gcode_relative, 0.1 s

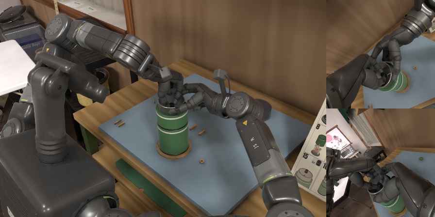R 444 -8 198, -58 72 -38, 78 62 -1, 72, tips 15 4 124, 24 91 126, 6 91 125, -10 40 64, -21 39 58. L 439 3 191, 0 0 -100, -100 2 0, 4, tips 15 -33 123, 16 -59 124, 7 -44 72, -10 -40 64, -21 -39 58. Base. Camera -84 -587 745, 52 62 -59, 74 -67 -6

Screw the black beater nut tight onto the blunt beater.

T1 G91 G1 X0.0 Y0.0 Z0.0 A0.0 B0.0 C0.0 S56.3
T1 M100 (ring) 0.0 0.0 -1.9
T1 M100 (little) 0.5 0.5 -1.2
T2 G91 G1 X0.1 Y0.0 Z-0.6 A0.0 B0.1 C3.3 S12.1
T2 M100 (index) -0.3 -1.1 0.3
